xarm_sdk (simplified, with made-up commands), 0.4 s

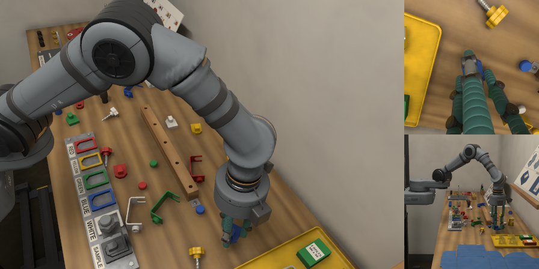R 557 -273 47, 1 0 -100, -89 45 -1, 40. Base. Camera 318 -529 672, 36 63 -69, 89 -46 4
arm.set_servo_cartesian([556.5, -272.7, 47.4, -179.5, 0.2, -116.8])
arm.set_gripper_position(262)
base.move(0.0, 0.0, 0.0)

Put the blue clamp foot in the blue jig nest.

arm.set_servo_cartesian([483.1, -201.3, 61.6, -180.0, -0.1, -130.6])
arm.set_gripper_position(10)
